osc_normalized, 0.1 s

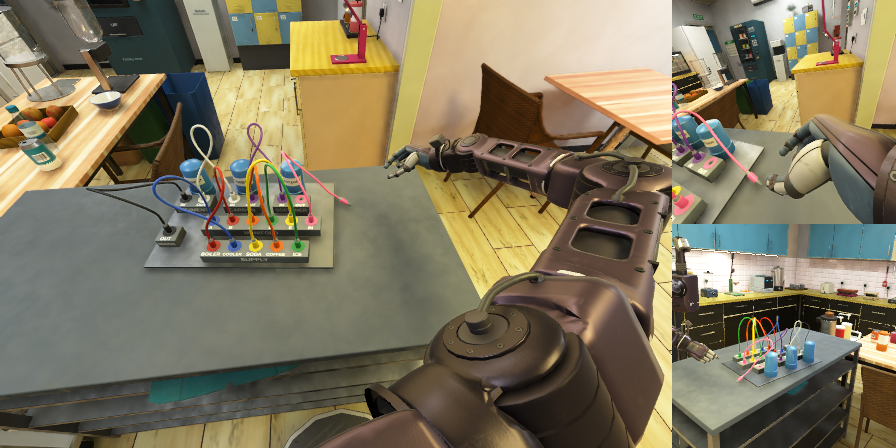R 489 -487 154, 38 66 -64, 86 -52 -2, 16, tips 12 19 104, 13 59 106, 5 37 62, -8 34 55, -18 33 50. Base. Head -36 49. Camera 114 -50 584, 54 -38 -75, -58 -81 0

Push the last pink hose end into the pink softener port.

[0.022, 0.020, -0.020, -0.043, 0.032, -0.014, 0.60, 0.000, 0.000, 0.000, 0.000, 0.000, 0.000, 0.000, 0.000, 0.000, 0.000, 0.000, 0.000, 0.000, 0.000, 0.000, 0.000, 0.000, 0.000, 0.000, 0.000]
